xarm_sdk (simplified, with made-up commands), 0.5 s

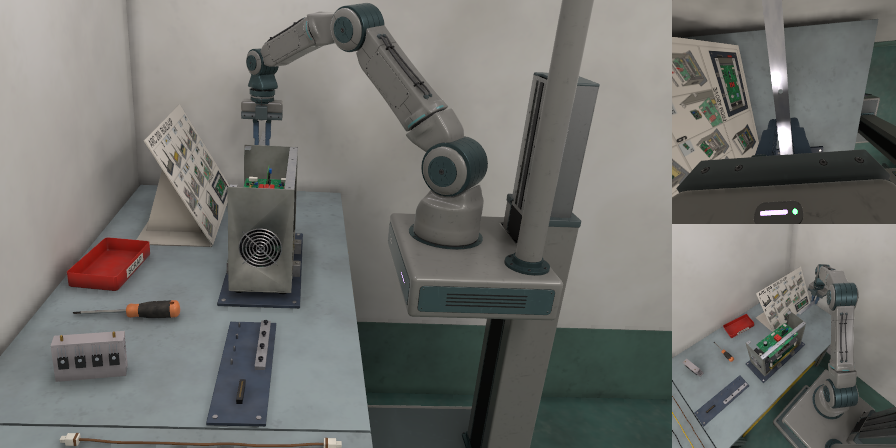R 502 -420 193, 0 0 -100, -100 0 0, 18. Base. Camera 388 1250 639, -6 -92 -38, -100 4 6
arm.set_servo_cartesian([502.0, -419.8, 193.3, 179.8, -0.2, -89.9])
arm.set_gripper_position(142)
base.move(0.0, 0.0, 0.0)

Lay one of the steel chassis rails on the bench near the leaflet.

arm.set_servo_cartesian([499.9, -421.8, 111.8, 179.9, -0.2, -89.9])
arm.set_gripper_position(105)
